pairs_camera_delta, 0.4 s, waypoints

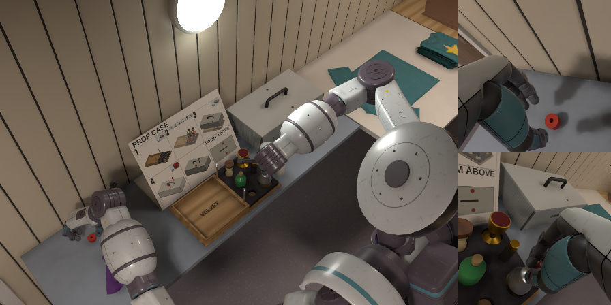R 137 60 1658, 0 60 80, 20 -78 59, 4, tips 22 45 153, 30 68 154, 5 71 155. L -492 281 1528, -2 64 77, 100 -3 4, 46, tips 22 -25 153, 30 -91 154, 6 -91 154. Base. Camera 2230, 0 -64 -77

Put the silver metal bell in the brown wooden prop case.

R: position x=+1 y=+1 z=+2 grip=-4 thumb thumb_x=-1 thumb_y=+10 thumb_z=-3 index index_x=+0 index_y=-4 index_z=-2 middle middle_x=+1 middle_y=-7 middle_z=-4 | L: position x=+1 y=+0 z=+1 rotation rx=-0.1 ry=-0.1 rz=+0.3 grip=+1 thumb thumb_x=+0 thumb_y=+0 thumb_z=+0 index index_x=+0 index_y=+1 index_z=+0 middle middle_x=+0 middle_y=+1 middle_z=+0 | base forward=+0 left=+0 turn_left=+0.0
